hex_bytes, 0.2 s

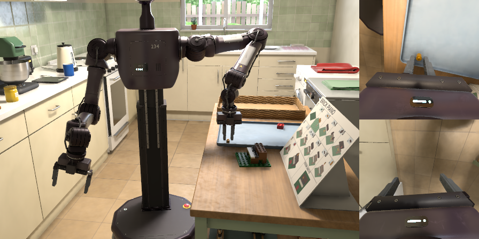R -424 639 1099, -27 96 0, 96 27 -1, 110. L 218 586 1433, 0 100 0, 100 0 0, 23. Base. Camera 623, -1 33 95, 100 2 0

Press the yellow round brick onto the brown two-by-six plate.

800800800800800800000800800800800800800FEF800800800
